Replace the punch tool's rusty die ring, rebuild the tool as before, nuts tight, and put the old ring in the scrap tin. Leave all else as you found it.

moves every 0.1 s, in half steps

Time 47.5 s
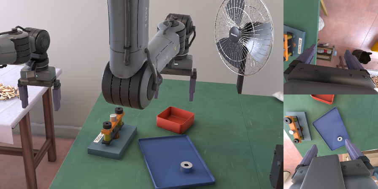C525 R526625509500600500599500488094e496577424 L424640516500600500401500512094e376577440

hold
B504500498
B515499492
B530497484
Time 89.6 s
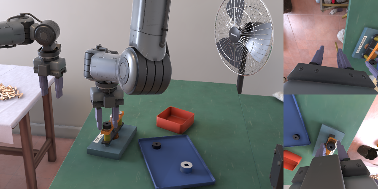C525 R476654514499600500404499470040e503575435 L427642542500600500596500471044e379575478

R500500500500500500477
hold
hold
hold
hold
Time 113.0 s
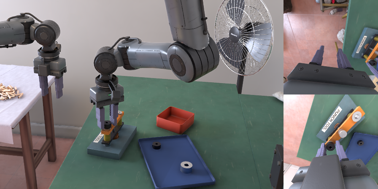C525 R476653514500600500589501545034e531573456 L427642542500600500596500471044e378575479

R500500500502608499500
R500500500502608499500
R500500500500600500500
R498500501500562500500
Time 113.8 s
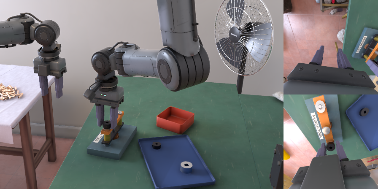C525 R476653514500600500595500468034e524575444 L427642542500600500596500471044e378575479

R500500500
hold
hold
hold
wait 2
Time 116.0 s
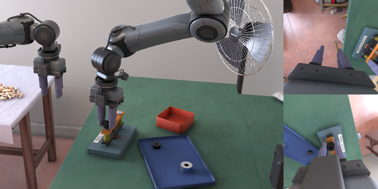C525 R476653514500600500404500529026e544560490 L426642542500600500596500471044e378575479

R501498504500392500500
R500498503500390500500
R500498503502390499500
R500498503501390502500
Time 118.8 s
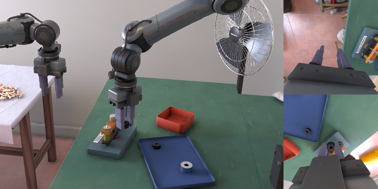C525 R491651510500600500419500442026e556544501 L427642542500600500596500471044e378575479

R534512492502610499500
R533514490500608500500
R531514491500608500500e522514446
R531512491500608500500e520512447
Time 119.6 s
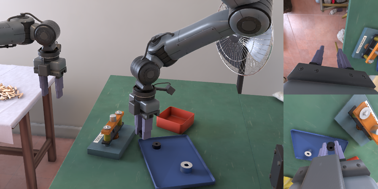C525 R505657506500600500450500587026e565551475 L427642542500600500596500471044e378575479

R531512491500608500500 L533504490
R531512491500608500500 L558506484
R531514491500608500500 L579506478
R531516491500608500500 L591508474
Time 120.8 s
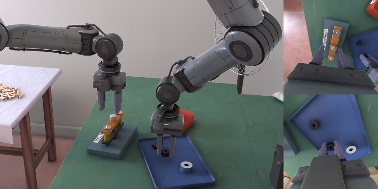C525 R522671501500600500598500479026e560558446 L478647527500600500596501471044e397576501

R506530501501526502500 L521500494
R501524502500510500500 L509500496
R500518500500502500514
R500510500
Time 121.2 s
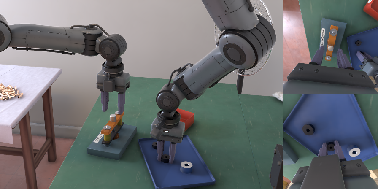C525 R523676501500600500596500471026e557560446 L479647527500600500596500471044e399575502

R500502500
hold
hold
hold
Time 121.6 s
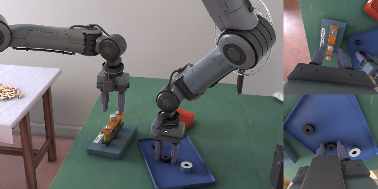C525 R523676501500600500596500471040e557561446 L480647527500600500596500471044e399575502

hold
hold
L500518500
L500536500
L498546501
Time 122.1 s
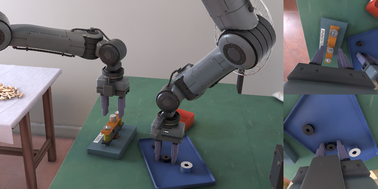C525 R523676501500600500596500471040e557561446 L480652527500600500596500471044e399575505

L500550500
L500540500
L498522501
L500510500
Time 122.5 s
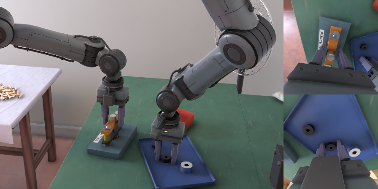C525 R523676501500600500596501471040e557561446 L479659527500600500596500471044e399574509

hold
hold
L500498500500500500471
hold
hold
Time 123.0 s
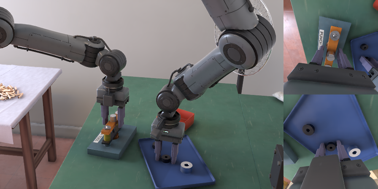C525 R523676501500600500596501471040e557561446 L479659527500600500596500471043e400574509

hold
hold
hold
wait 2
L500488500
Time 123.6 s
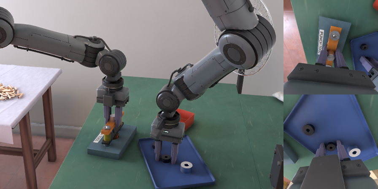C525 R523676501499600500596501471040e557561446 L479659527500600500596500471025e400574509

L500474500
L500466500
L500462500
L501462504
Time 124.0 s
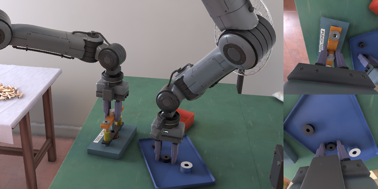C525 R523676501499600500596501471040e557561446 L479653527500600500596500471025e398575506

L500468507
L498472514
L497474520
L495476529
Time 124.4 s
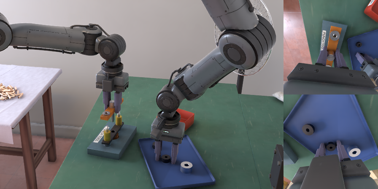C525 R523676501499600500596501471040e557561446 L479647530500600500596500471025e399575503

R500498500500500500504 L493480540
R498482501 L492484549
R497462502 L490488556e509496508
R481444512 L490494563e509496516
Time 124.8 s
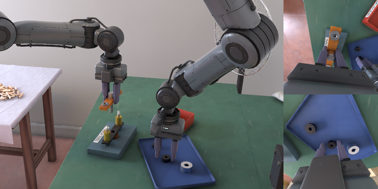C525 R522671501500600500596501471040e559559445 L477644540500600500596500471025e401575505

R458434524 L488496567
R434442542 L484496572
R417456553 L486496574
R407466556 L486496574
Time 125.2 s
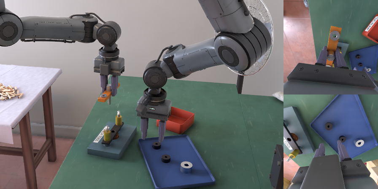C525 R509659509499600500596501471044e554563449 L474644555500600500596500471025e403573512

R407470556e429540552 L487496572
R410472556e424536555 L488496570
R413472554e422530552 L488496570
R424476545 L486496568
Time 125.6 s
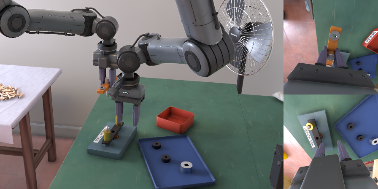C525 R489653521499600500596501471044e537571460 L471644571500600500596500471025e405569521

R439482536 L488496564
R461488525 L490496556
R478494514 L490496550
R491498504 L493496543
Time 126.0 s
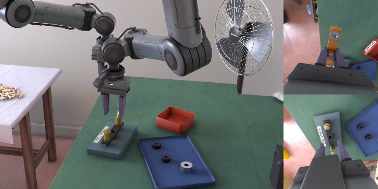C525 R480650527500600500596500471044e528574465 L468643583500600500596500471025e407564531

L495496539
L494496532
L495496526
L497498520
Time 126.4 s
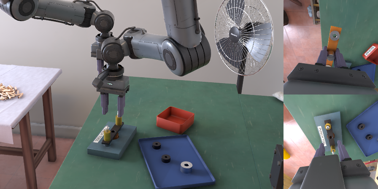C525 R479650527500600500596500471044e528574465 L467643591500600500596500471025e408561536

L499498516
hold
L500496503
hold
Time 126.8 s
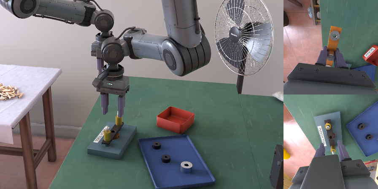C525 R479650527499600500596501471044e528574465 L467643593500600500596500471025e409559537

hold
R501514502
R501530502
R501548502
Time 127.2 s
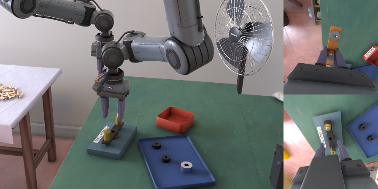C525 R479654527500600500596500471044e529573466 L467643593500600500596500471025e409559537

R500562500
R500558500
R501544502
R501528502
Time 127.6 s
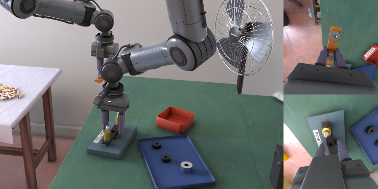C525 R480666527500600500596500471044e531572470 L467643593500600500596500471025e409559537

R500516500
R500508500
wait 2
R500500500500500500471
R500500500
hold
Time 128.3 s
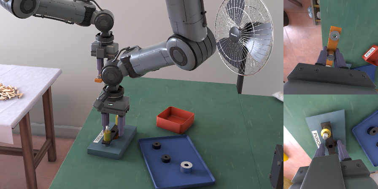C525 R480667527500600500596500471044e531572471 L467643593500600500596500471025e409559537

hold
hold
hold
hold
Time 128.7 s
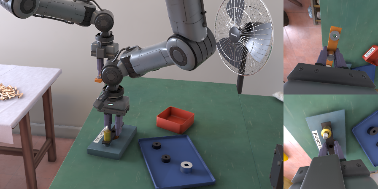C525 R480667527500600500596500471025e531572471 L467643593500600500596500471025e409559537

hold
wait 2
R500482500e504498502
R500466500
R501454502
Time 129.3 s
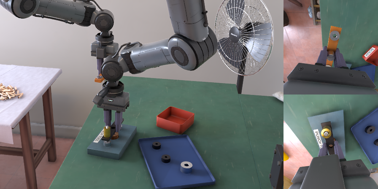C525 R480663527499600500596501471025e532571470 L467643593500600500596500471025e409559537

R500444500
R498442501
R500450500
R502462499
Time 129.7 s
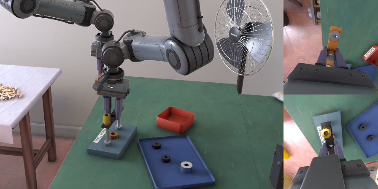C525 R479651526499600500596501471025e530573466 L467643593500600500596500471025e409559537

R502474496
R506482488
R507486477
R511492469
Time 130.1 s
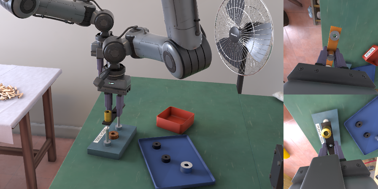C525 R481648523499600500596501471025e528574462 L467643593500600500596500471025e409559537

R513496460
R516500455
R517504450e540490467
R519506443
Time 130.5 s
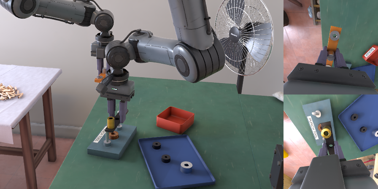C525 R484648512500600500596500471025e534573454 L467643593500600500596500471025e409559537

R521508439
R518512438
R516514442
R517514452
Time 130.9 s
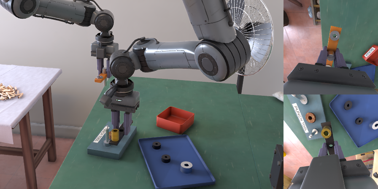C525 R488651499500600500596500471025e545568446 L467643593500600500596500471025e409560537

R516516458
R512518466
R509520476
R505522486
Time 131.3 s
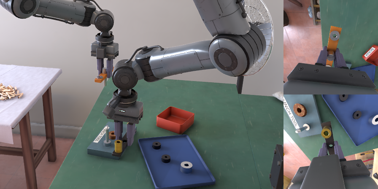C525 R491656492500600500596500471025e552564444 L467643593500600500596500471025e409560537

R502522493
R502524499e504500515
R501526502
R500526503
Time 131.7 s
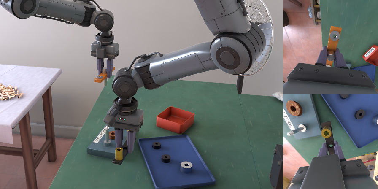C525 R491662492500600500596500471025e553564446 L467643593500600500596500471025e409560537

R499528498
R499528498
R501526502
R500526503
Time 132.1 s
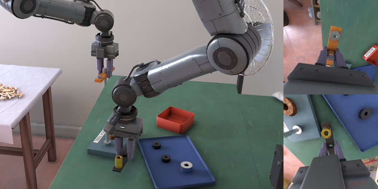C525 R491668492500600500596500471025e551565448 L467643593500600500596500471025e409560537

R501528502
R500528500
R500526500
R500520500
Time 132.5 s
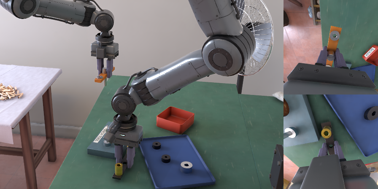C525 R491675492499600500596501471025e549566450 L467643593500600500596500471025e409560537

R500516500500500500519
R501508502
hold
hold
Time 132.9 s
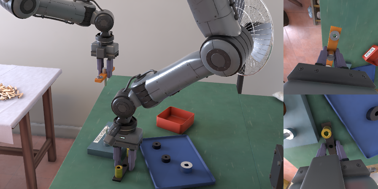C525 R491676492500600500596500471042e548567450 L467643593500600500596500471025e409560537

hold
hold
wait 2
R500482500500500500506
R500460500e516490495
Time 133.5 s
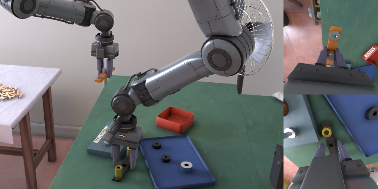C525 R491674492499600500596501471044e549566450 L467643593500600500596500471025e409560537

R501434502
R499412506
R491406522
R484414545
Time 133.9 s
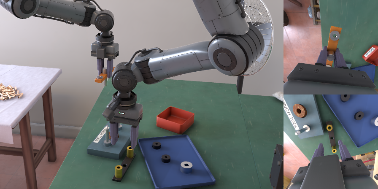C525 R490655495499600500596501471050e552564445 L467643592500600500596500471025e409560537

R477438573e431538515
R472464592e413544544
R469484604e411538565
R466498604e425524577
